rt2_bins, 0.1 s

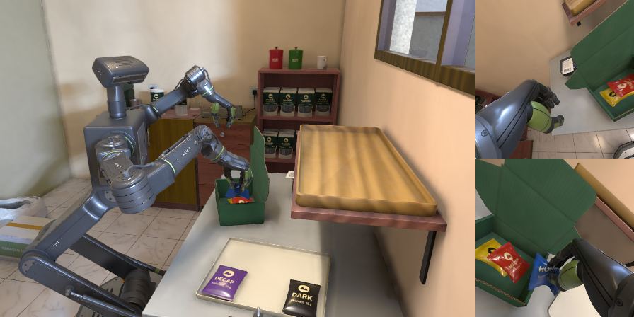R 446 -250 154, 11 6 -99, 99 7 12, 8, tips 13 30 124, 23 52 126, 4 54 125, -13 48 122, -28 49 109. L 415 70 283, 0 0 -100, -100 0 0, 23, tips 15 -28 125, 21 -66 125, 4 -66 125, -12 -67 122, -27 -69 109. Base. Camera 325 -1320 636, 10 94 -34, 99 -11 0

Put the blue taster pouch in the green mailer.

0 129 146 129 128 126 127 255 128 128 128 128 127 128 128 127 128 128 128 128 128 128 128 128 128 128 128 128 128 193 128 128 128 128 128 128 128 128 128 128 128 128 128 128 128 128 128 128
